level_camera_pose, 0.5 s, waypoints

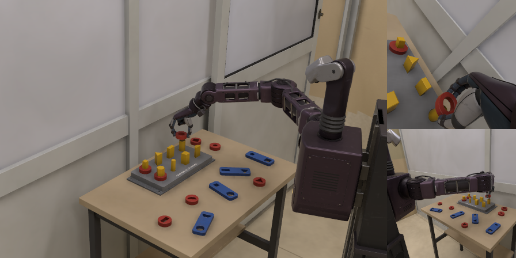R -1 953 1876, 0 100 0, -96 0 28, 38, tips 12 13 105, 20 64 105, 5 63 105, -9 36 47, -18 35 43. Base. Camera 1051, 2 44 90, 100 -5 0
R500738719500600500404500528038t500500500i500500500m500500500r500500500l500500500 B500500500

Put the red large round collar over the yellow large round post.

R501739721501600500404500529024t501516498i499492499m500492498
